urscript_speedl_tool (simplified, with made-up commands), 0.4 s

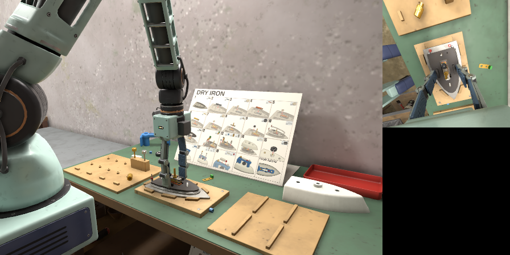R -54 311 720, 0 100 1, 59 -1 80, 61. Base. Camera 1204, 0 23 97, 100 2 0

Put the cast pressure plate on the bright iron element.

speedl(in_tool([0.000, 0.008, -0.075, 0.00, 0.00, 0.02]), a=5)
rq_move(142)
set_base([0.000, 0.000, 0.000])
